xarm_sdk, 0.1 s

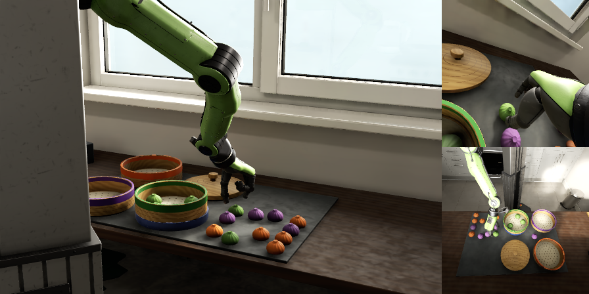R 195 -594 65, 11 0 -99, 18 -98 2, 31, tips 14 15 124, 15 79 125, 7 43 74, -10 40 66. Camera -1253 105 668, 88 -39 -28, -41 -91 1
arm.set_servo_cartesian([195.0, -594.3, 64.8, 178.9, -6.4, 10.4])
arm.set_gripper_position(279)
arm.move_thumb(14.4, 14.8, 124.1)
arm.move_index(14.7, 79.3, 125.4)
arm.move_middle(6.6, 43.3, 74.1)
arm.move_ring(-9.8, 40.4, 66.1)

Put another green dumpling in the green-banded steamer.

arm.set_servo_cartesian([195.0, -594.6, 60.5, 179.0, -6.4, 10.3])
arm.set_gripper_position(282)
arm.move_thumb(14.5, 14.6, 124.1)
arm.move_index(14.7, 79.7, 125.4)
arm.move_middle(6.6, 43.3, 74.2)
arm.move_ring(-9.8, 40.4, 66.2)
